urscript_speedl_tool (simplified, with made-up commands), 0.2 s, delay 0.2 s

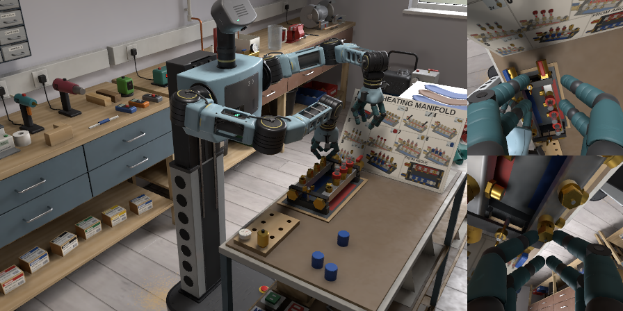R 314 778 1515, 3 95 33, -99 0 11, 14, tips 19 -15 131, 19 16 131, -19 8 129, -19 -8 129. L 462 658 1516, 0 100 0, 62 0 -78, 37, tips 19 27 131, 19 -27 131, -19 -26 131, -19 27 131. Base. Camera 889, -1 46 89, 100 2 0

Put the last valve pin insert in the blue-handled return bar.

right: speedl(in_tool([0.009, -0.001, 0.028, 0.00, 0.00, 0.00]), a=5)
right: rq_move(255)
right: set_thumb([0.000, -0.008, 0.002])
right: set_index([0.000, 0.015, 0.003])
right: set_middle([0.000, 0.000, 0.000])
right: set_ring([0.000, 0.000, 0.000])
left: speedl(in_tool([0.000, 0.000, 0.000, 0.00, 0.00, 0.00]), a=5)
left: rq_move(170)
left: set_thumb([0.000, 0.000, 0.000])
left: set_index([0.000, 0.000, 0.000])
left: set_middle([0.000, 0.000, 0.000])
left: set_ring([0.000, 0.000, 0.000])
set_base([0.000, 0.000, 0.00])
